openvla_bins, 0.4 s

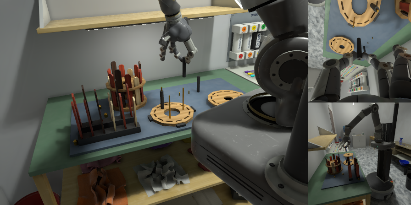R 127 -188 930, 30 67 68, -70 -33 63, 9, tips 0 -18 175, 30 101 174, 0 14 178, -30 100 175. Base. Camera 521, -6 -89 -46

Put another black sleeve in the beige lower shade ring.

121 155 110 133 159 141 0 128 128 128 128 125 130 128 128 128 128 128 128 128 128 128
